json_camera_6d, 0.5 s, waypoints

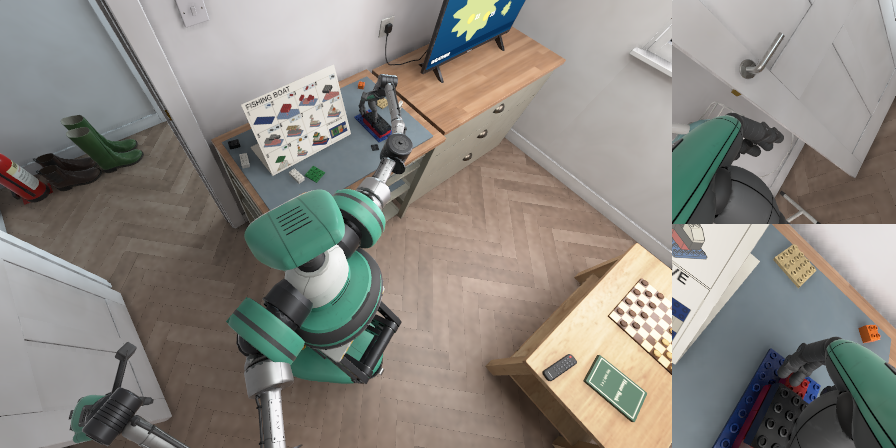R 152 -500 1383, 11 59 80, -56 -62 54, 70, tips 15 4 124, 24 89 125, 6 89 125, -10 40 61, -22 40 56. L -477 397 660, -5 47 88, 100 -5 8, 96, tips 15 12 123, 21 -106 124, 4 -106 125, -13 -107 122, -28 -104 102. Base. Camera 1054, 4 -46 -88
{"right": {"position": [0.152, -0.500, 1.383], "rotation": [-0.818, 0.511, -0.264, -0.564, -0.625, 0.540], "gripper": 0.070, "thumb": [0.015, 0.004, 0.124], "index": [0.024, 0.089, 0.125], "middle": [0.006, 0.089, 0.125], "ring": [-0.010, 0.040, 0.061], "little": [-0.022, 0.040, 0.056]}, "left": {"position": [-0.477, 0.397, 0.660], "rotation": [-0.084, -0.882, 0.464, 0.995, -0.052, 0.081], "gripper": 0.096, "thumb": [0.015, 0.012, 0.123], "index": [0.021, -0.106, 0.124], "middle": [0.004, -0.106, 0.125], "ring": [-0.013, -0.107, 0.122], "little": [-0.028, -0.104, 0.102]}, "base": [0.000, 0.000, 0.000]}

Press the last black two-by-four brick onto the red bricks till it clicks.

{"right": {"position": [0.153, -0.510, 1.365], "rotation": [-0.819, 0.498, -0.285, -0.573, -0.712, 0.406], "gripper": 0.068, "thumb": [0.015, 0.005, 0.124], "index": [0.024, 0.088, 0.125], "middle": [0.006, 0.088, 0.125], "ring": [-0.010, 0.040, 0.065], "little": [-0.021, 0.039, 0.060]}, "left": {"position": [-0.477, 0.397, 0.660], "rotation": [-0.084, -0.882, 0.464, 0.995, -0.052, 0.081], "gripper": 0.096, "thumb": [0.015, 0.012, 0.123], "index": [0.021, -0.106, 0.124], "middle": [0.004, -0.106, 0.125], "ring": [-0.013, -0.107, 0.122], "little": [-0.028, -0.104, 0.102]}, "base": [0.000, 0.000, 0.000]}
